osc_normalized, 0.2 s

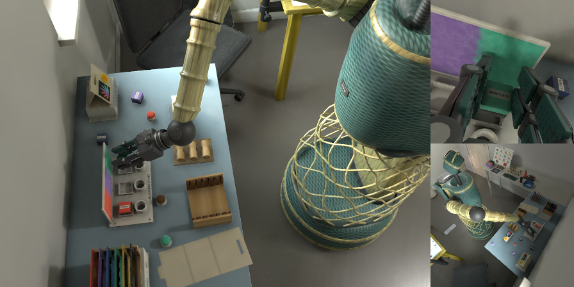R 947 72 82, 87 -5 -49, -6 -100 0, 34. Camera 763 769 1240, -9 -51 -85, -98 18 -1

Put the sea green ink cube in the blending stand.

[0.004, 0.005, -0.022, -0.006, 0.009, 0.004, 0.50]
